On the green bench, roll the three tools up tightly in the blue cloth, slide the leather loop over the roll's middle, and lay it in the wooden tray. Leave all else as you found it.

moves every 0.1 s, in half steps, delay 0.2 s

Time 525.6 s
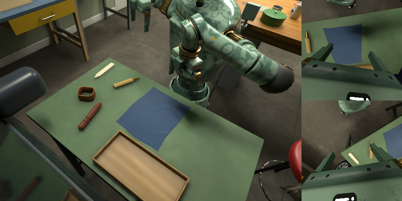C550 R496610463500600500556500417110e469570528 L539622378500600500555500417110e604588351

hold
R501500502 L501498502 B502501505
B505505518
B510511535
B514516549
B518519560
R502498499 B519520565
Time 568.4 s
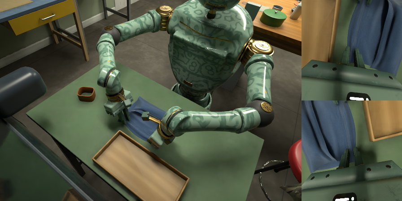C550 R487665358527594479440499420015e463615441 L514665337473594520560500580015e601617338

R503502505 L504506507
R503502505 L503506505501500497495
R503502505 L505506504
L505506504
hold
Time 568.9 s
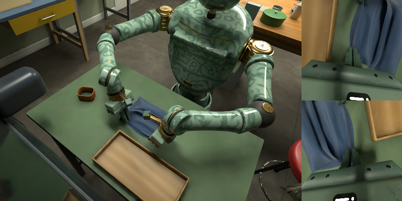C550 R488665359527594479440499420006e463615442 L515665338472594521560500580002e602617338

R501502502 L502506503500500500500
hold
hold
R504476507e498494501 L504478507
R509448513 L509452513500500500500
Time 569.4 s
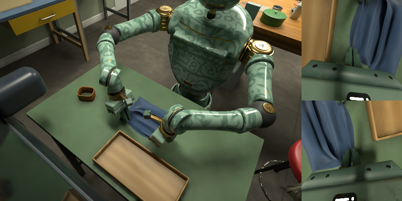C550 R488665359527594479440499420006e462615442 L515665339472594520560501580002e602617338

R518428524495500503500 L518430524497500502500
R526428536494500506500 L526428536493500504500
R537438548493500507500 L537438548492500506500
R545450557492500506500 L543450558493500507500
R550470565492498506500 L548470564493500507500
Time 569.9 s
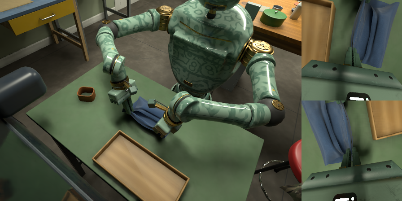C550 R492652364525594476440496420006e460610446 L518653343471594518560504580002e607611336

R553488568492498506500 L551490569492500506500
R553508568492500506500 L550510568492502506500
R550524565492500506500 L548522564492502506500
R542532556492500506500 L542530556492500506500
R535532546493500504500 L534530547493500504500
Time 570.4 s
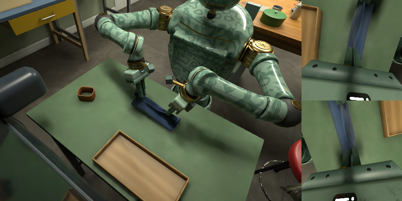C550 R504646381519593468440485421006e455608457 L531647360464593510559515579002e619610334

R529534536 L527532537497500502500
R519534526 L519534526
R508536512 L508536512
R501534502500498500509 L501534502500500500514
R499522498 L499522498
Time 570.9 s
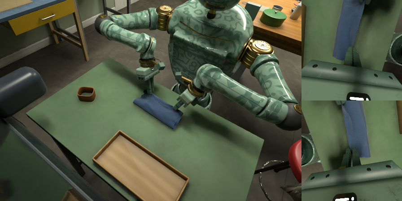C550 R513655392516592464441479422006e453613462 L539655371461592505559521578002e624615334

hold
hold
hold
hold
R508486512512502492500 L508486512512500492503
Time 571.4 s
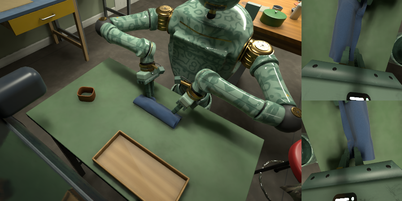C550 R513659392516592464441479422015e453616463 L539660371461592505559521578016e625617335

R512470521521502484507 L511470524523502485512
R497454524514506486500 L490456535521504488500
R473450525502512492508 L462454544511506498517
R444466532493522493500 L436468559506508501500
R426486537488528493509 L421486569507508503516
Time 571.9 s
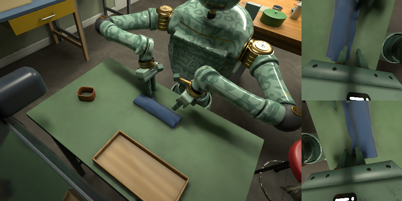C550 R514654395523593472438491422022e453613463 L540655375468593516561507579028e621615334

R417498541486532493500 L414496574509510503500e400516526
R417498541486532493509 L415498571509510506517e406518531
R417498541486532493500 L416496572509510506500e409514536
R417498541487532494509 L416498572508508504516e412512544
R415498542487534494500 L415498571508508504500
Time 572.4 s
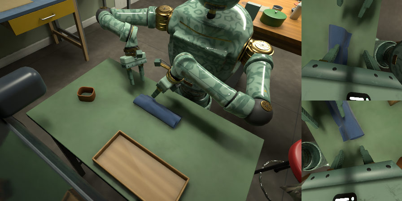C550 R495650405520588457420489441049e450614490 L520651393468591525567503574078e597616340

R415498542486534493509 L415496571507510507516
R415498542486532493500 L415498571507510507500
R415498542486532493508 L421498565509508506500
R415498542487532494500 L451498542505506504500
R415498542487532494509 L483498514
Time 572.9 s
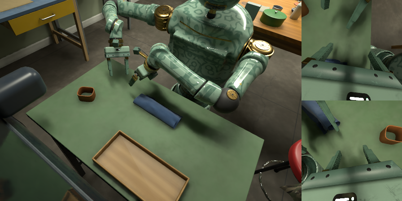C550 R472649415510581442406489469067e458611519 L497650412468588535573500568110e574617354

R415498542487532494500
R413498543486534493509 L501500497
R414498545486534493500e533490538
R414498545487532494509
R413496543487532494500
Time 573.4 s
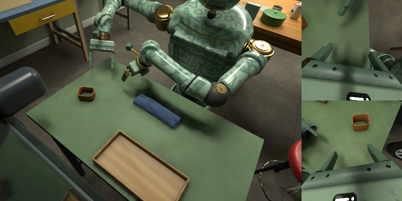C550 R449649426495572431400493500093e468605535 L491650417467587537575500566110e569618359

R419498541487530494500
R451498528491520497500
R483500511
hold
hold
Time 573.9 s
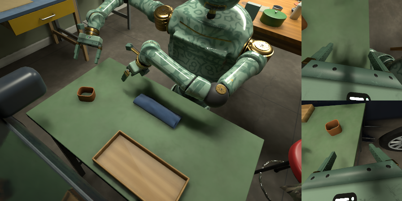C550 R429649437480564426403500526102e473604541 L491650417467587537575500566110e569618358

hold
hold
R502498499
R503498498 L500498500
hold
hold
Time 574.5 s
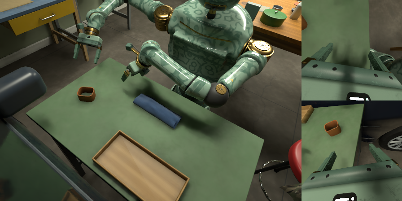C550 R429649437480564426404500526102e474604541 L491650417467587537575500566110e569618358

hold
B502501504
B506503516
B511506533
B516509546
B518510551
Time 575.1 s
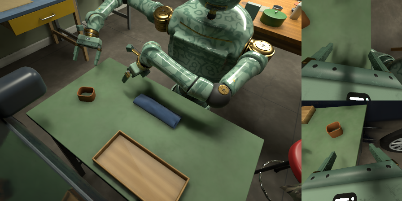C550 R430648430482564425403500523102e472604537 L492650413466587536573500568110e570618357

B518509548
B514507539
B508505523
hold
hold
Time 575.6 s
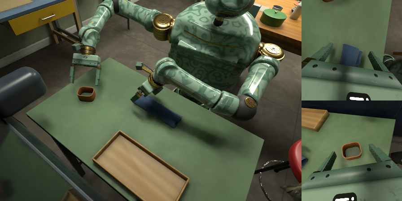C550 R438649393495564424400500507102e462604506 L502650386460587530561500579110e589618345

hold
hold
R502498499
hold
L501498502
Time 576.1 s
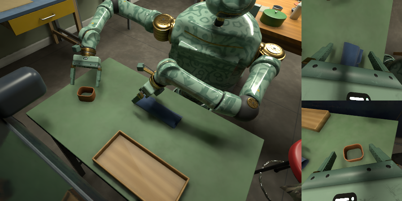C550 R438649393495564423400500507102e461604504 L503650386460587530560500580110e591618344

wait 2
R502524492 L499524513
R501550483500498500500 L498550526
R498556482 L496560527
R498544487 L497552521
R502536492 L500540514
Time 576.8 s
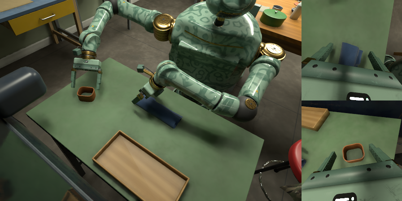C550 R438654391495564423400500506102e460605502 L502655389460587530560500580110e590621345

R502530496501500502482 L502528506501500502494
R501518497 L499514498
R500504500500500500460 L496502493500500500470
R501498502500500500461 L494498492
L494500492500500500490
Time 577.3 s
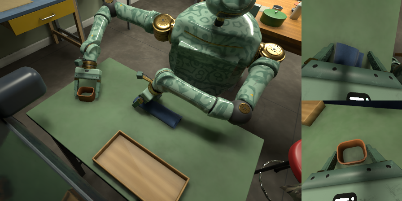C550 R438663389495564424400500506084e457607498 L502665391460586530560500580104e590627346

L494502492500500500490
L496500493500500500490
L498498497500500500490
L499496498500500500490
L500496500498500501490
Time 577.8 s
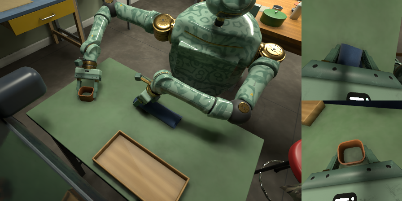C550 R438663389495564424400500506065e457607498 L500665389460587531561500580067e589627347

L501496502498498501490
L501496502500498500490
L500496500500500500490
L500496500500502500490
L501498502500500500490
